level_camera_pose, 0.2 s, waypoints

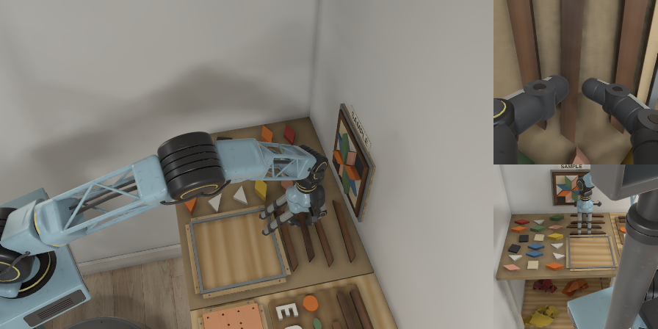R 132 1322 902, 0 100 0, -99 0 -13, 12, tips 0 -19 176, 30 125 157, 0 16 178, -30 125 157. Base. Camera 1376, -3 76 65, 100 4 0
R533831476500600500401500487012t500500500i500500500m500500500r500500500 B500500500

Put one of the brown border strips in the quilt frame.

R533833475500600500401500487012i500501499r500501499
